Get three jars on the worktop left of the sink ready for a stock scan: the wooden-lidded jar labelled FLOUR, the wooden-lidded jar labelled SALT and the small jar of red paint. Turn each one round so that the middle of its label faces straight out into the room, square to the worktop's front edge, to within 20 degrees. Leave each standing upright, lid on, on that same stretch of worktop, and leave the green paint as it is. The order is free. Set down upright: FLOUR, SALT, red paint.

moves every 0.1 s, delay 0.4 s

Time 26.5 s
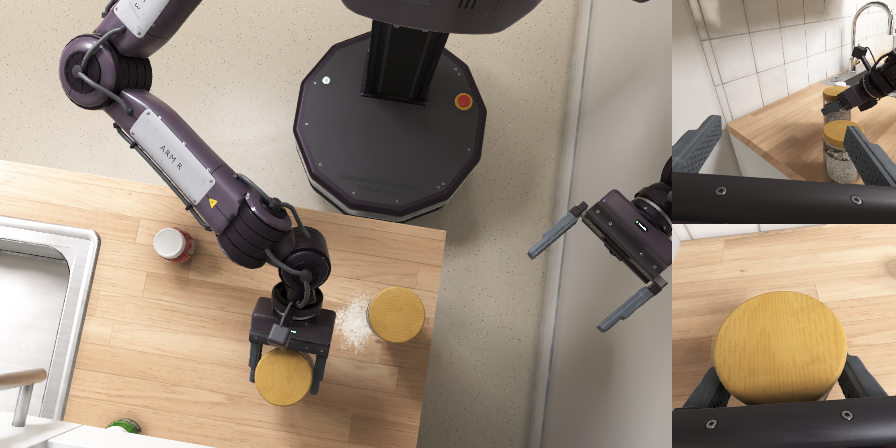C582 R479749226485560421402500519078e423706330 L569708259424507436438521576110e639723375

R499497501
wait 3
R499503502
R499508502
R500508502
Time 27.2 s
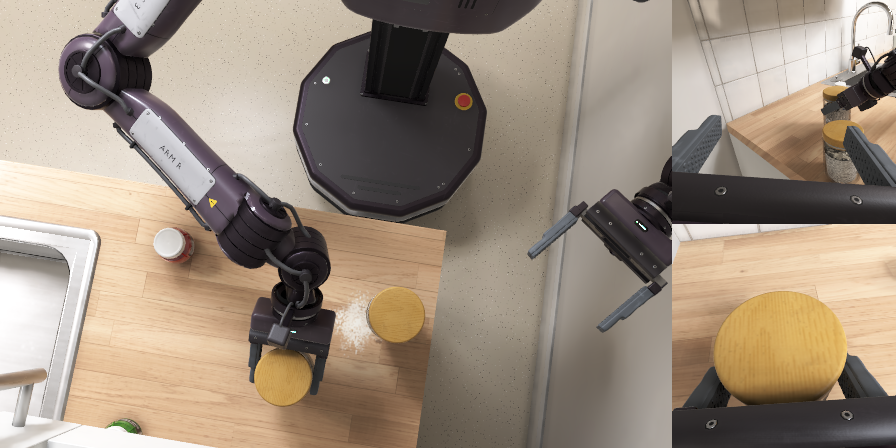C582 R479748226485560421402500518078e423706330 L569708259424507436438521576110e639723375

R500504501500500500532
R500501502
hold
hold
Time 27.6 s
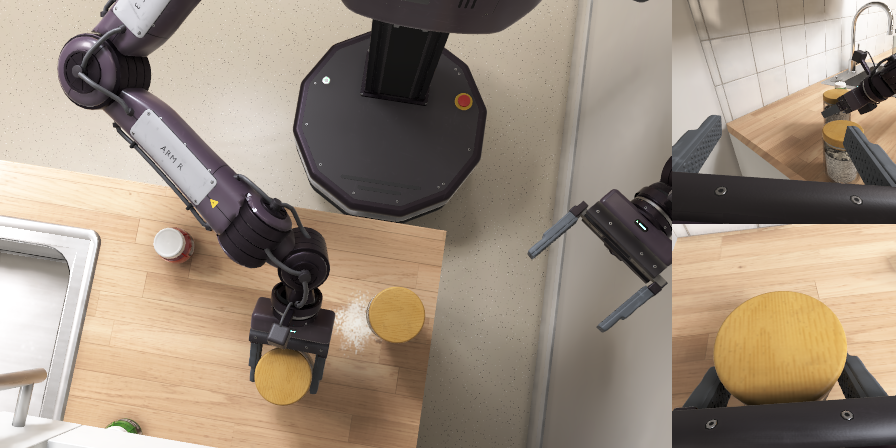C582 R479751226485560421402500518078e423706330 L569708259424507436438521576110e639723375

hold
hold
hold
R500500501
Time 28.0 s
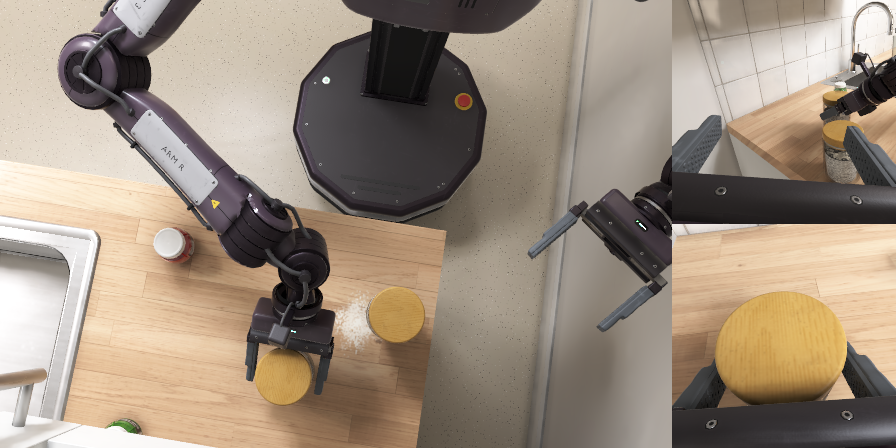C582 R479752226485560421402500519098e423706330 L569708259424507436438521576110e639723375

hold
hold
hold
R501491509
R503482518500499500500
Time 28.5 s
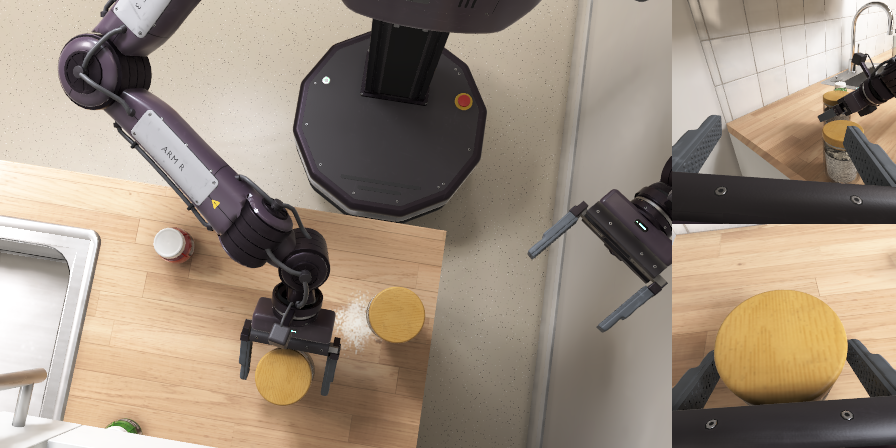C582 R479752226485560421402500518110e423706330 L569708259424507436438521576110e639723375

R506473525500496500500
R509468530500493500500
R513467530501489500500
R516469527501484500500
R516476522501482500500
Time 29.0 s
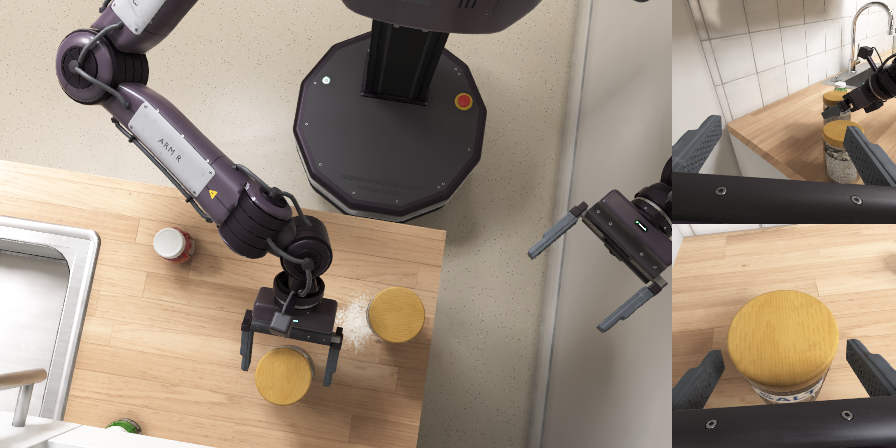C582 R481745233487560421401500516110e421707333 L569708259424507436438521576110e639723375

R516482518500481500500
R517486515500481500500
R517489514501481500500
R518492513501481500500
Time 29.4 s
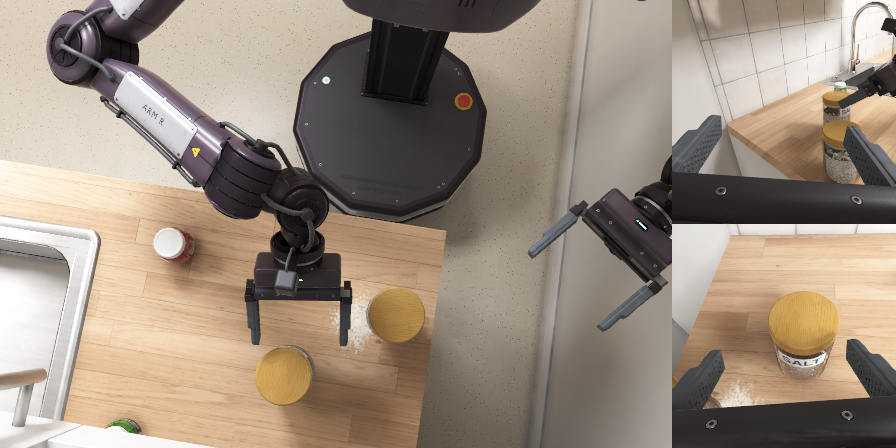C582 R486734243502560420400500497110e418707336 L569708259424507436438521576110e639723375

R519495513500481500500
R519498512500481499500
R519501512500481500500
R519503512500481500500
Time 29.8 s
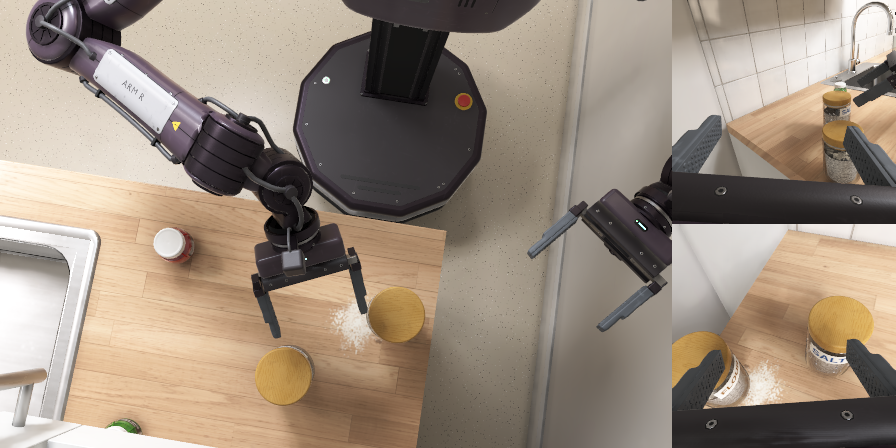C582 R494728250524561425405499469110e413703340 L569708259424507436438521576110e639723375

R518505512501481500500
R516507510500483500500
R514507509500485500500
R510507508500488500500
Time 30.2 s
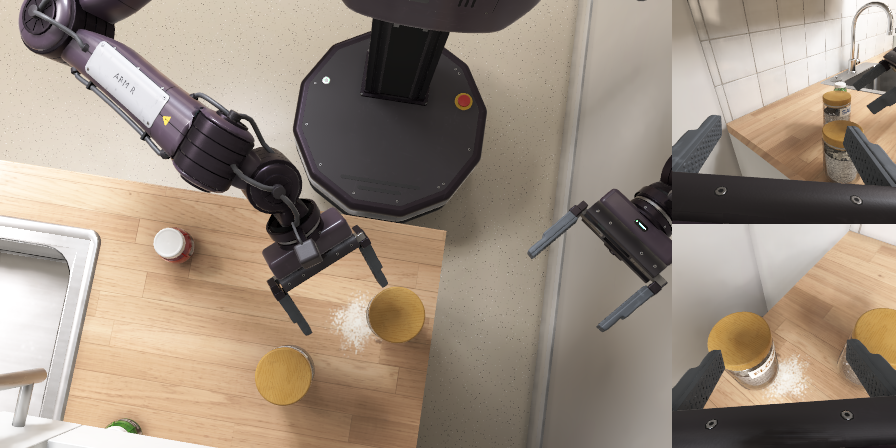C582 R503728255547561437420500440110e411702343 L569708259424507436438521576110e639723375

R507505506500492499500
R504503504500496499500
hold
hold
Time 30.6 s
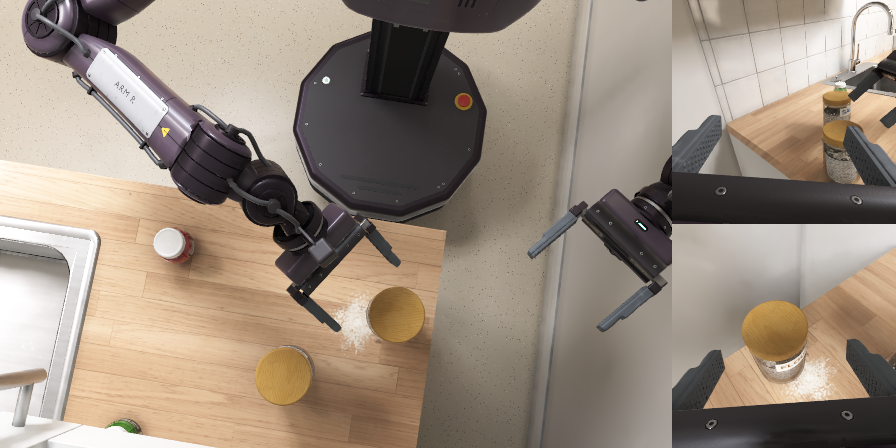C582 R509731259559562448434500425110e412702343 L569708259424507436438521576110e639723375

R503506497500496500500
R508515492500491501500
R515525487500487500500
R520532486500486500500
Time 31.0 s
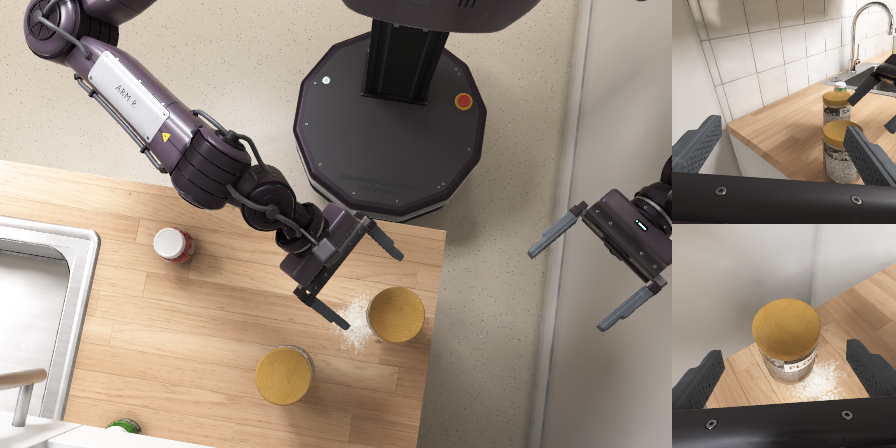C582 R511732260562561452439500421110e412703342 L569708259424507436438521576110e639723375

R520531488500489500500
R517525491500492500500
R512518495500495500500
R508511498
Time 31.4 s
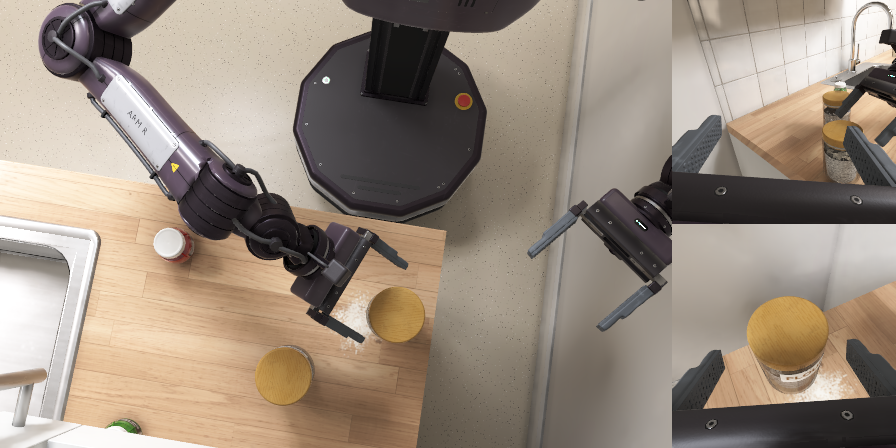C582 R517743254570562463453500411110e419707335 L569708259424507436438521576110e639723375

R503505500
hold
hold
R500499501500500500460
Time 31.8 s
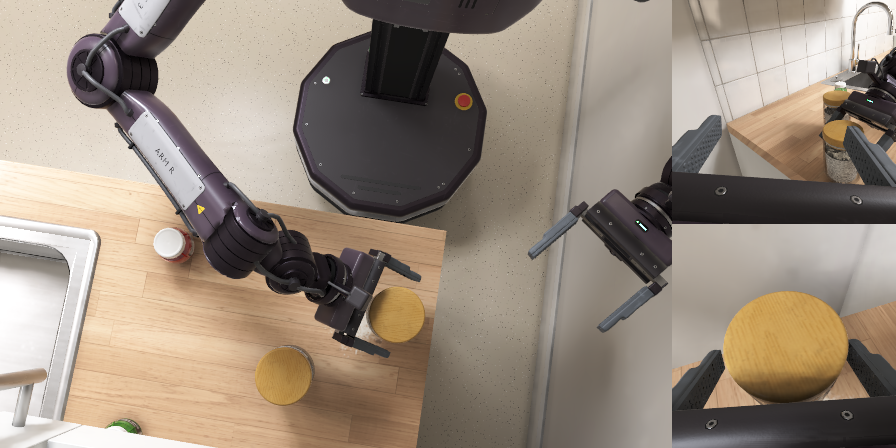C582 R523751251573562470461500408110e424709331 L569708259424507436438521576110e639723375

R500499501500500500460
R499499501500500500460
R499499501
hold
hold
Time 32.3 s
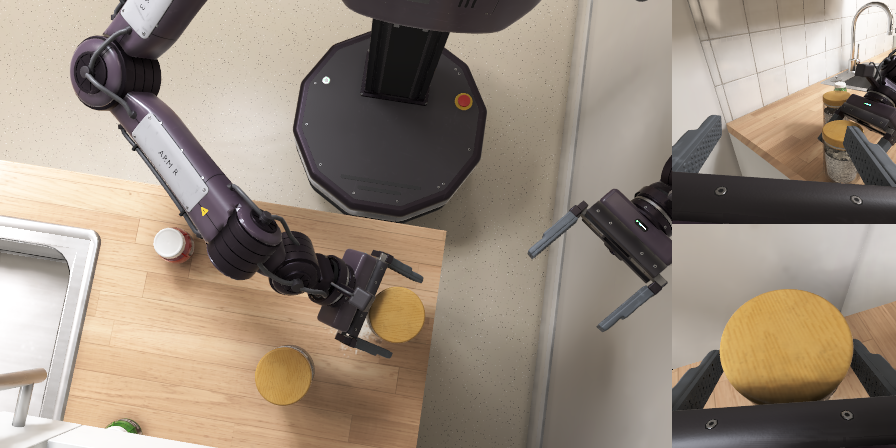C582 R523752251573562470461500408110e425710330 L569708259424507436438521576110e639723375

hold
R500499501499500500461
hold
hold
R499500502
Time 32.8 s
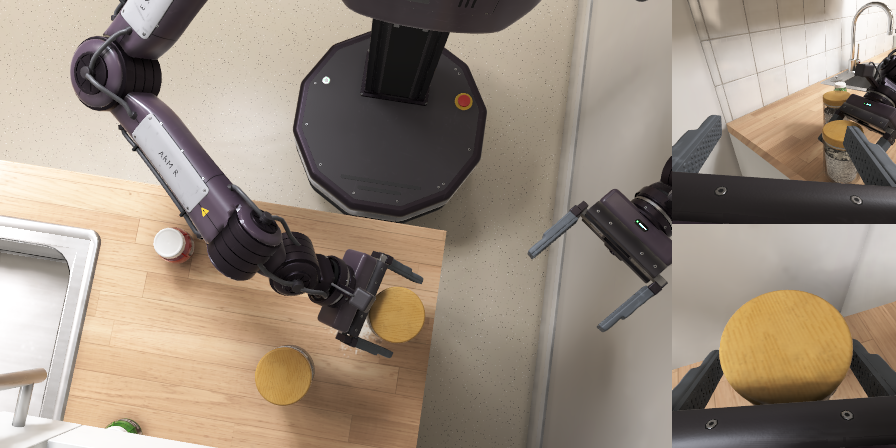C582 R523752251572562470461500408100e425710330 L569708259424507436438521576110e639723375

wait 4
R499494502500502500500
R499488501500506500500
R499485499499511499500
R499487499499514499500
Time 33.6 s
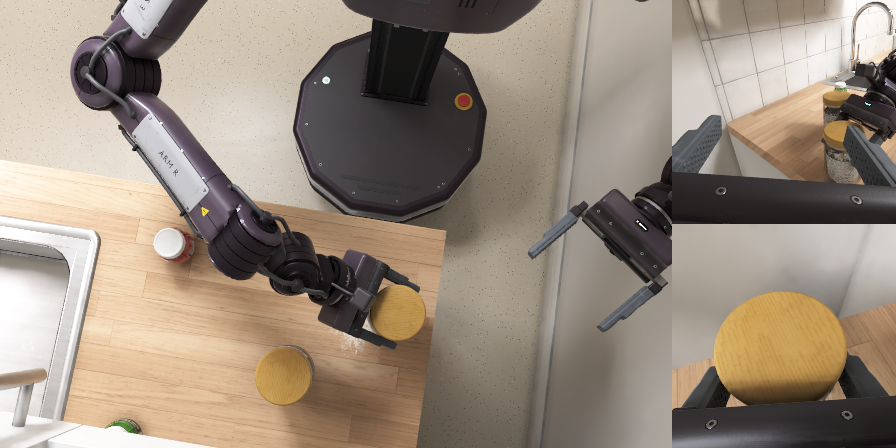C582 R523752251573562469461500408079e425710330 L569708259424507436438521576110e639723375

R498490500500516500500
R498492500500518500500
R498496500500519499500
R498497500499519499500
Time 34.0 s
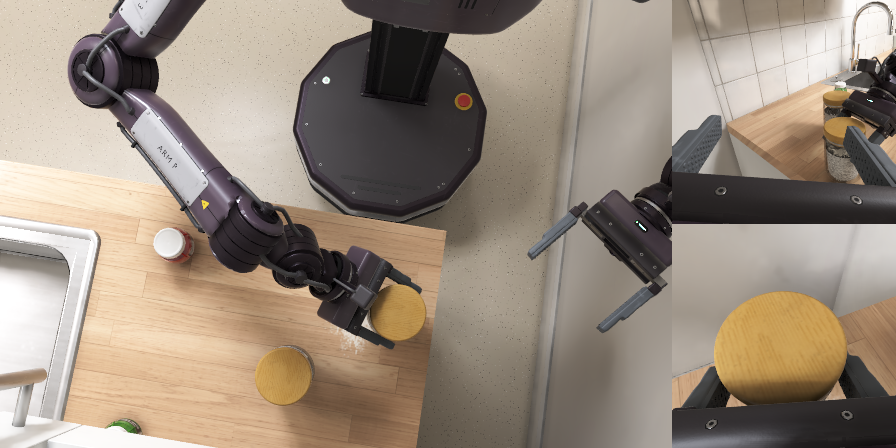C582 R523749251569562463453500412079e424710331 L569708259424507436438521576110e639723375

R498497500499519500500
R498497500500519500500
R498498501500518499500
R499498501499518499500
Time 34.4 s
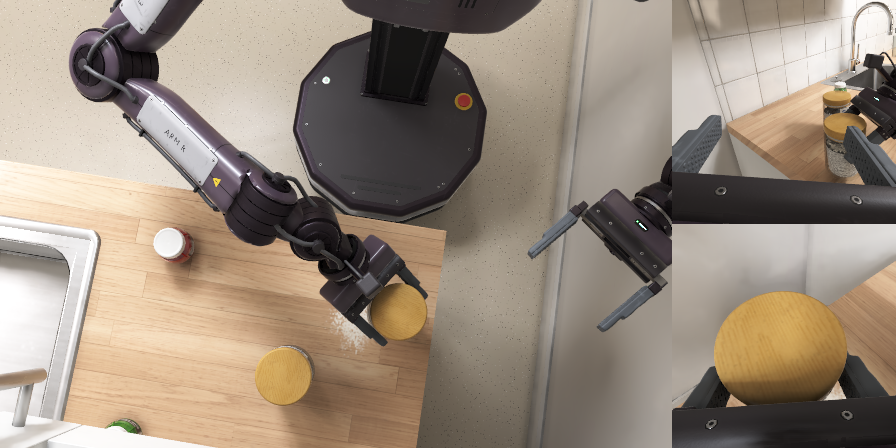C582 R522747250557562446431500428079e423713334 L569708259424507436438521576110e639723375

R498498501500519500500
R498497501500519500500
R498497501499519500500
R498498502500519500500
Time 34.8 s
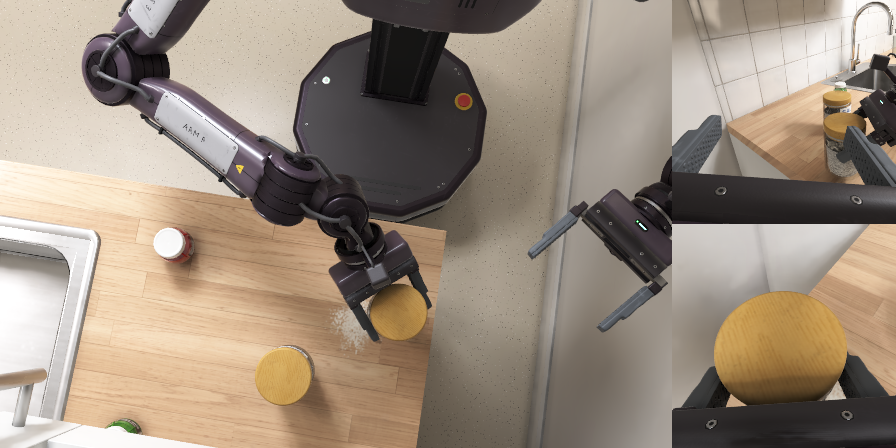C582 R522747249539562432413500451079e427717334 L569708259424507436438521576110e639723375

R497498501500518499500
R497498501499518499500
R497498501499519500500
R498498502500519500500
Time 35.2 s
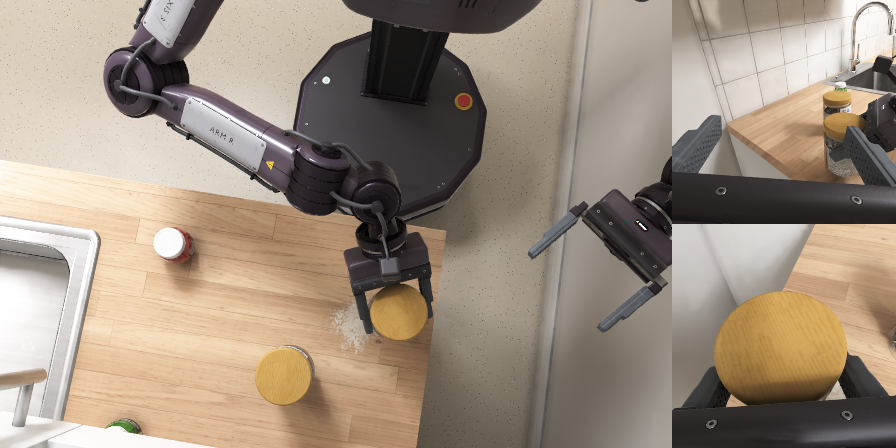C582 R521747249517562423402499478079e433720332 L569708259424507436438521576110e639723375

R498499503500519500500
R498500503500518500500
R498500503499516500500
R498499502499514500500
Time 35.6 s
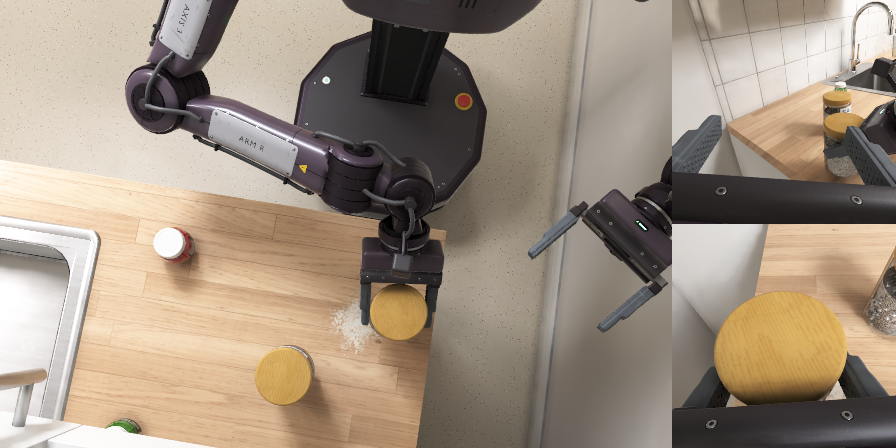C582 R520747249495562421400500507079e441722327 L569708259424507436438521576110e639723375

R498499502500511500500
R499499502500508500500
hold
hold
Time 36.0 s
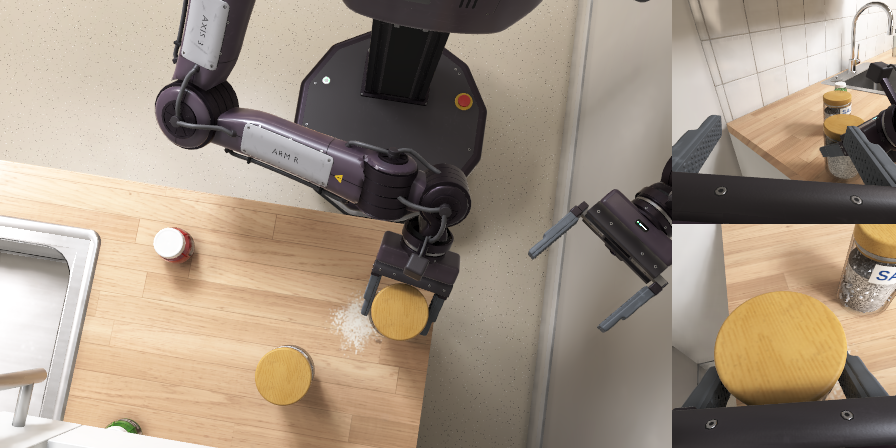C582 R519748249473562426406500534079e450722322 L569708259424507436438521576110e639723375

hold
hold
R499503502
R499509502
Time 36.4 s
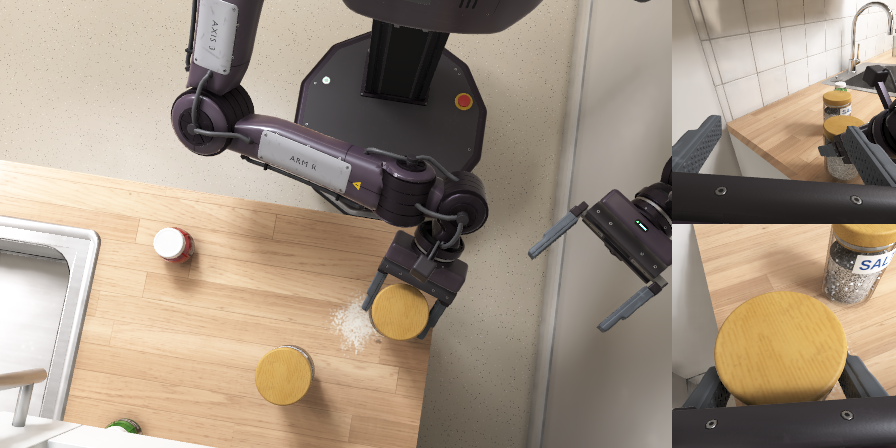C582 R519748249464562430411500545079e455723320 L569708259424507436438521576110e639723375

R499508501
R500503501
R499500502
hold
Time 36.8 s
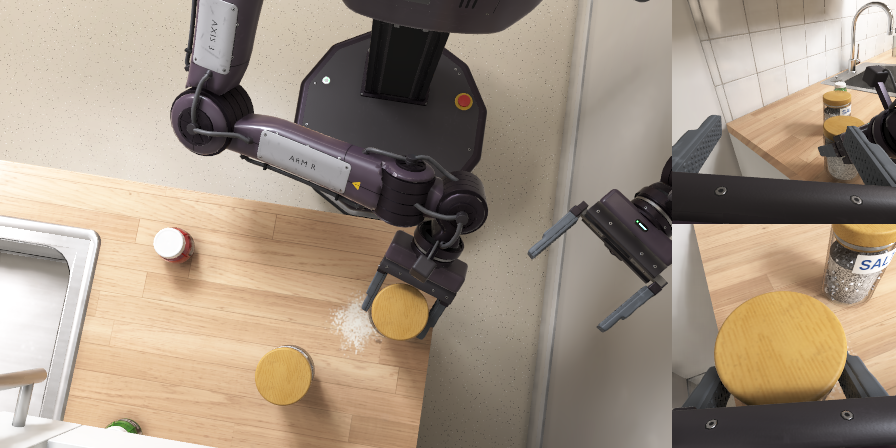C582 R519750249464562430411500545079e454722320 L569708259424507436438521576110e639723375

hold
hold
R499500501500500500531
hold
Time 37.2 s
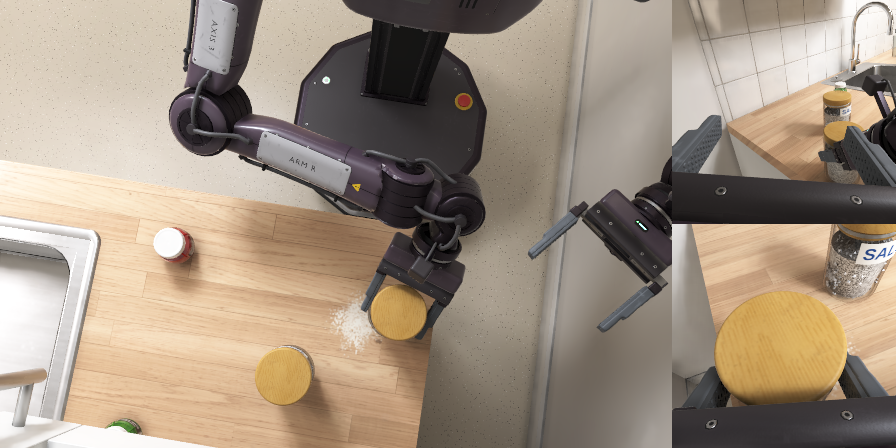C582 R519752249464562430411500545079e454722320 L569708259424507436438521576110e639723375

hold
hold
hold
hold
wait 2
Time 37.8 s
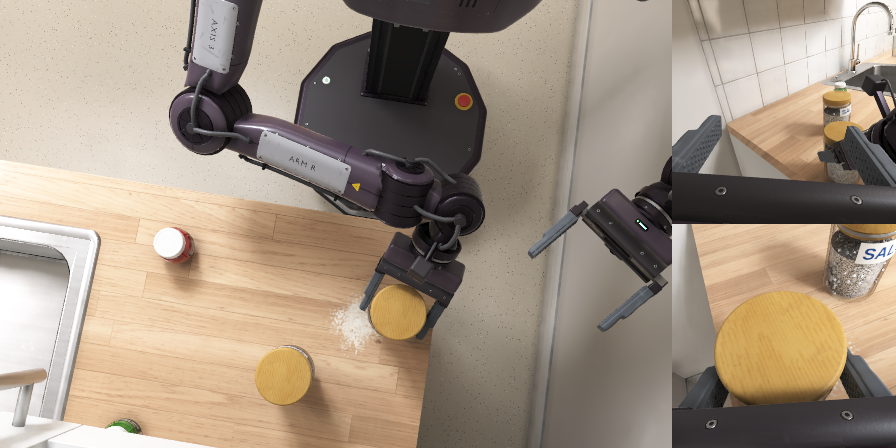C582 R519752249464562430411500545090e454722320 L569708259424507436438521576110e639723375

R502495505
R505487512500497500500
R510478519500494500500e497500501
R513471524500492500500e498501502
R514465528500490500500
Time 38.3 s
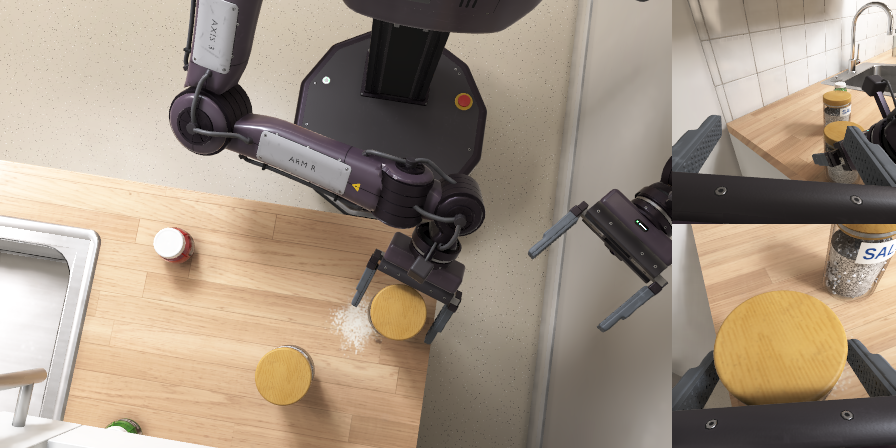C582 R519752249464562430411500545110e454722320 L569708259424507436438521576110e639723375

R515461531500487500500
R513461530499486500500
R508463525499487500500
R503470519500490500500
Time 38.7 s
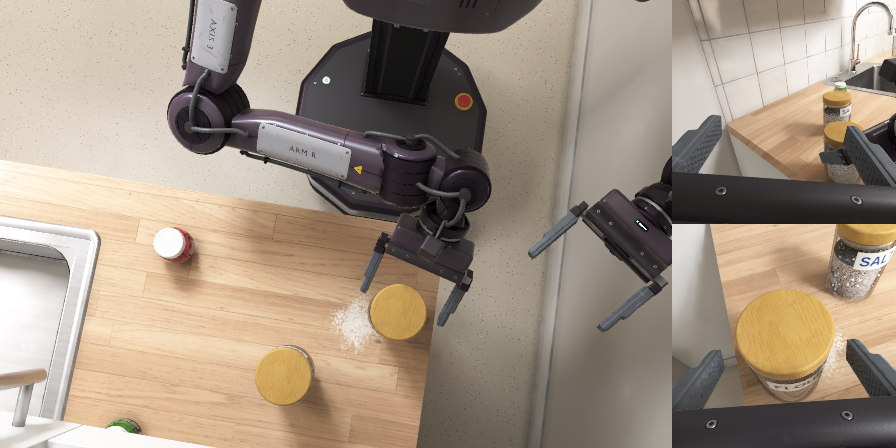C582 R523744256470562427407500538110e453723321 L569708259424507436438521576110e639723375

R501476515500494500500
R499484510500497500500
R499493504
hold
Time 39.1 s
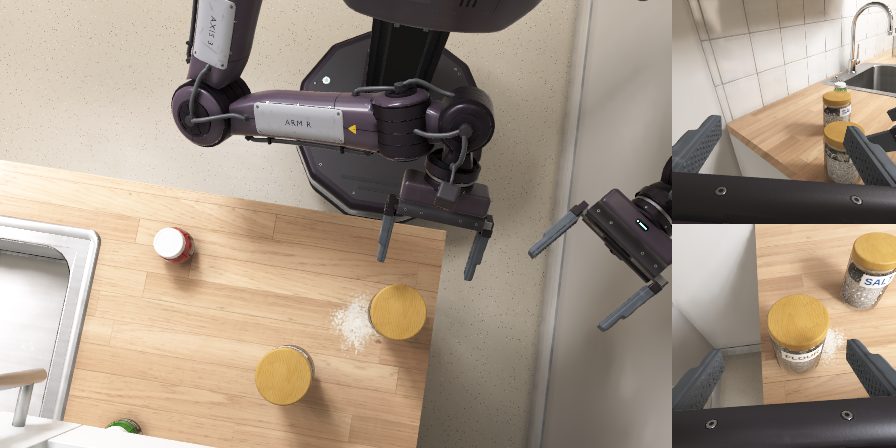C582 R529725270487561422401500517110e455728326 L569708259424507436438521576110e639723375

hold
hold
hold
hold
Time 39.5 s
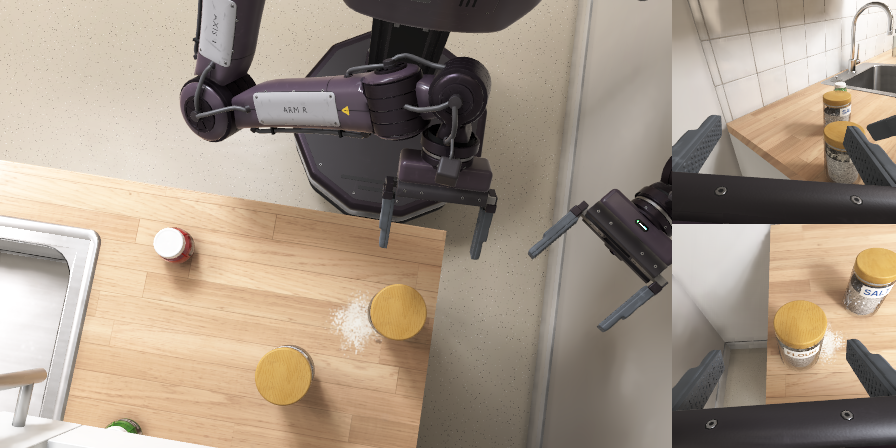C582 R529720273491562422401500512110e456729327 L569708259424507436438521576110e639723374

hold
hold
hold
hold
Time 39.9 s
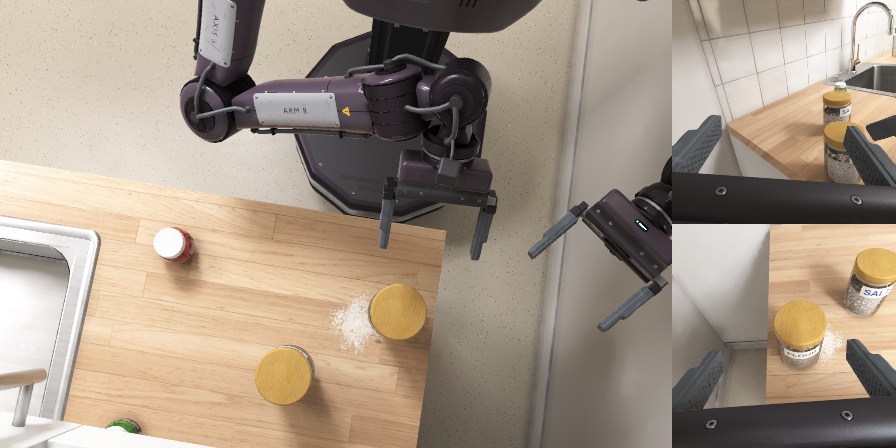C582 R529720272490562422401500512110e456729327 L569708259424507436438521576110e639723374

hold
hold
hold
hold
